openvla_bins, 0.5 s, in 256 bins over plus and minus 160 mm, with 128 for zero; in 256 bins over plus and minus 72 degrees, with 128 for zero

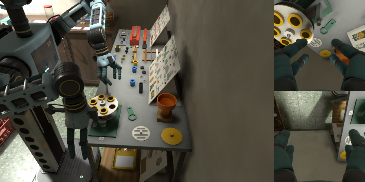R -164 142 585, 0 77 64, 6 -64 77, 112, tips 19 -66 131, 19 66 131, -19 66 131, -19 -66 131. L -122 -57 921, 26 87 42, 64 -48 60, 46, tips 19 31 131, 19 -31 131, -19 -31 131, -19 31 131. Base. Camera 1631, 0 -77 -64

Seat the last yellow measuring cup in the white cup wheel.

128 128 128 128 128 128 255 128 128 128 128 128 128 128 128 128 128 128 128 149 82 209 128 126 126 105 128 128 128 128 128 128 128 128 128 128 128 128 128 128 128
